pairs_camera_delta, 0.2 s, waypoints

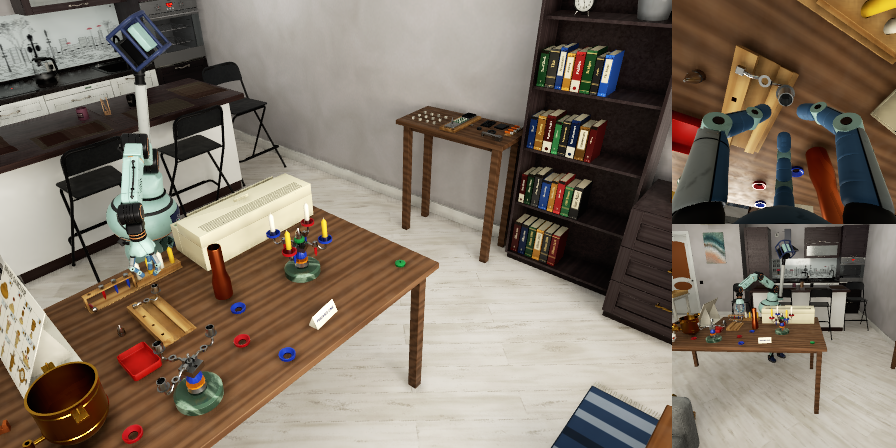R -707 178 1856, 5 85 52, 76 -37 54, 35, tips 0 -25 147, 22 13 147, -22 13 146. Base. Camera 1230, -6 -85 -52

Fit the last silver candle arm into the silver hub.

position x=+0 y=+34 z=+11 rotation rx=-0.5 ry=+0.2 rz=+0.2 grip=-1 thumb thumb_x=+0 thumb_y=+0 thumb_z=+0 index index_x=+0 index_y=+0 index_z=+0 middle middle_x=+1 middle_y=+0 middle_z=+0 | base forward=+0 left=+0 turn_left=+0.0
